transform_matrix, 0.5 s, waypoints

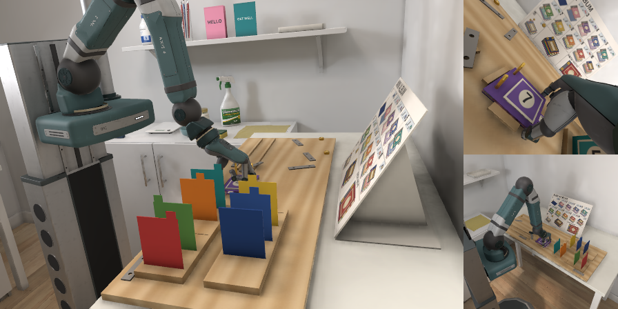R 496 87 29, 2 -7 -100, 96 27 0, 52, tips 15 1 124, 15 92 125, 6 44 72. Base. Camera 992 -650 414, -53 79 -31, 84 53 -9
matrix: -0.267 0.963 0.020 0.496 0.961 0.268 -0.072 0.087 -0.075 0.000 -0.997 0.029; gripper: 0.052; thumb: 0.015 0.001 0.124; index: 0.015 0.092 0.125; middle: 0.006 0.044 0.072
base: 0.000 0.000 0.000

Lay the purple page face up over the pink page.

matrix: -0.268 0.963 0.019 0.496 0.961 0.269 -0.071 0.087 -0.073 -0.001 -0.997 0.029; gripper: 0.060; thumb: 0.015 -0.005 0.124; index: 0.015 0.097 0.125
